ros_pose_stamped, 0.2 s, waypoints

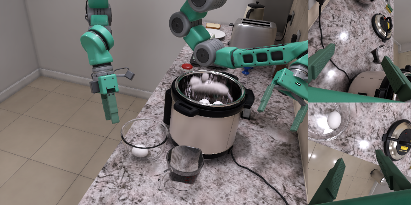R 494 64 186, 34 32 -88, 63 62 47, 66. L 362 544 239, 76 -23 -61, 5 -91 40, 104. Camera 1098 390 716, -79 -25 -56, -33 94 4
right_pose: {position: {x: 0.4936, y: 0.0642, z: 0.1864}, orientation: {x: 0.376, y: 0.895, z: 0.221, w: 0.095}}
right_gripper: {position: 0.0660}
left_pose: {position: {x: 0.3622, y: 0.5445, z: 0.2387}, orientation: {x: 0.891, y: 0.107, z: 0.405, w: 0.177}}
left_gripper: {position: 0.1040}

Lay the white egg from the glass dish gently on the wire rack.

right_pose: {position: {x: 0.4771, y: 0.0946, z: 0.1639}, orientation: {x: 0.256, y: 0.947, z: 0.161, w: 0.109}}
left_pose: {position: {x: 0.3621, y: 0.5446, z: 0.2388}, orientation: {x: 0.891, y: 0.106, z: 0.405, w: 0.177}}
